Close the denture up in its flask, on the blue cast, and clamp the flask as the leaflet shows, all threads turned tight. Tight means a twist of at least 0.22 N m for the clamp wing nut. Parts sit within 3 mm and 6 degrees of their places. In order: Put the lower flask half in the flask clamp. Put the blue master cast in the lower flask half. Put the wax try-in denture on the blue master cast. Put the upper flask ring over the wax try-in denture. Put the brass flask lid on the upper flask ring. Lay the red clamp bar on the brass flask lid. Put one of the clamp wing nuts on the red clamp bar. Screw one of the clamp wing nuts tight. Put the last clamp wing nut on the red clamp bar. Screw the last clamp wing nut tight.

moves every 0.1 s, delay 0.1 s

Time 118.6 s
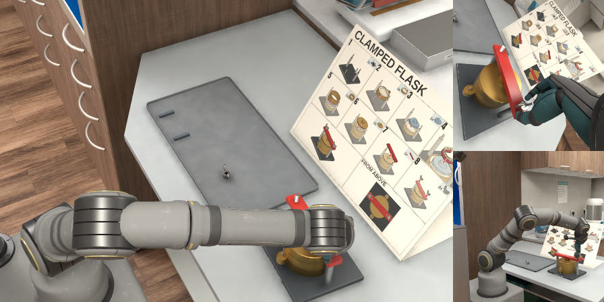C546 R546728411500600500556500583014t512521605i513559605m505537562e458667378

Rt502517495i503484495m500500498
Rt500503499i500497499m499500500
Rt501512496i501488496m500500498
Rt502521492i503480492m500500497
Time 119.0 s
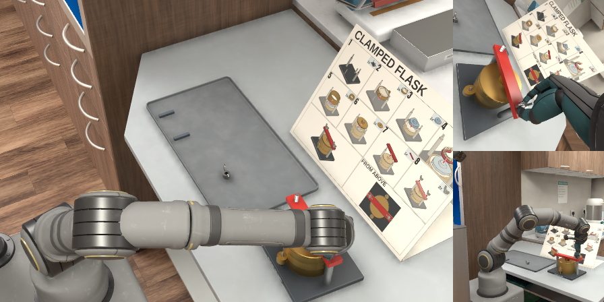C546 R546728411500600500556500583005t513526603i514552604m505537562e458667378

R501500500500504500500t502522491i503479491
R501500499500511500500t502520492i504481492m500500497
R502500497500519500500t501515495i502486495m500500497
R502500498500524500500t500508498i499493498
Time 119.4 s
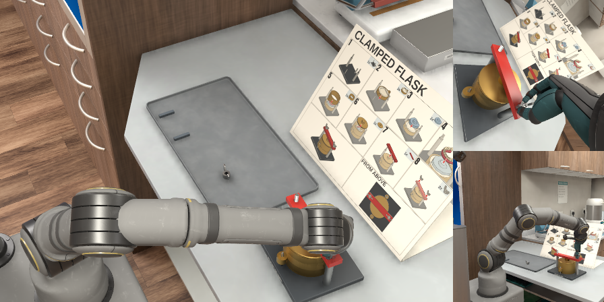C546 R546728411500600500560500580003t513528603i514550604m505537558e458666379

R503500496500526499500t500506499i501495499m500500497
R503500496500527499500t501504499i501497499
R502500497500527500500t500502499i500498499m500500498
R500500498500527500500t499500500i499500500
